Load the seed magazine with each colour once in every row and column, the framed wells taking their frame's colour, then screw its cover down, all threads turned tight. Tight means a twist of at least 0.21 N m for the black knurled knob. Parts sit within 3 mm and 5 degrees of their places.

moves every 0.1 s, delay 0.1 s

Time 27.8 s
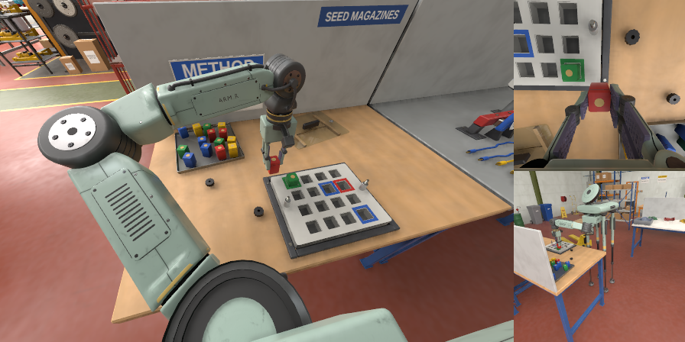C548 R516594346499600500403499475033e436544306

R547501466e527505526
R547501466
R544501467e533502524
R541500469500501499500e534507525
R533501475
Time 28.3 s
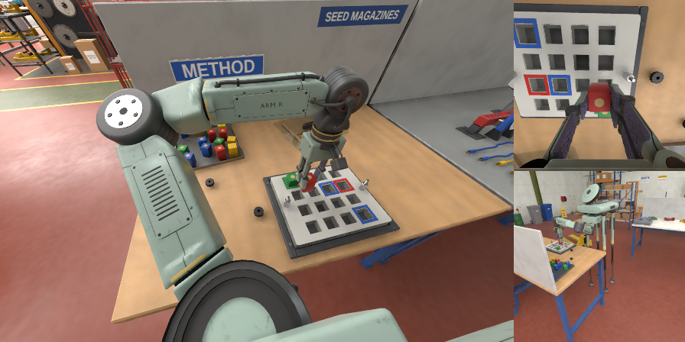C548 R540595328499600500403499475033e451543318

R522501484
R512500491
hold
hold
hold
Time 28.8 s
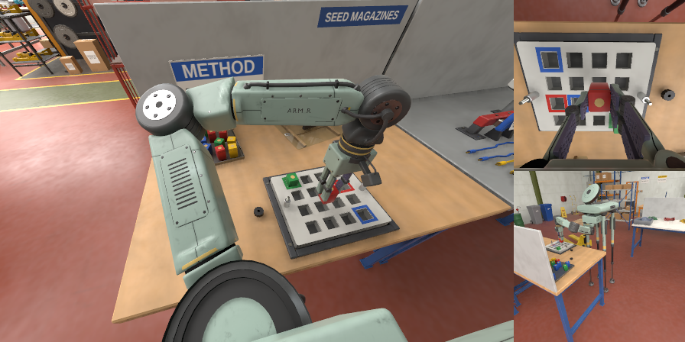C548 R551595320500600500403500476033e461544323

R500505500
R501511500
R501519500
R501525499
R500526499
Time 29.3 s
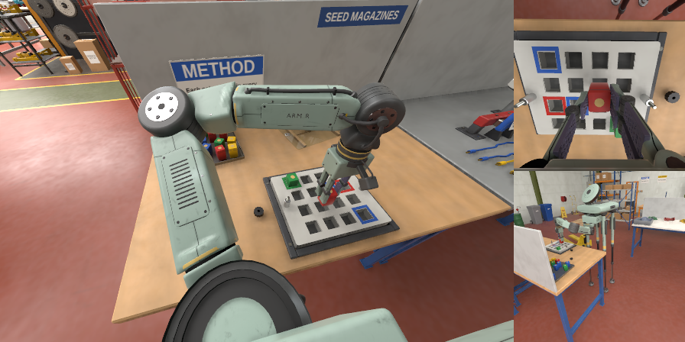C548 R551600320500600500403500476033e461546324

R500522500
R500517500
R500512500
R500506500
hold
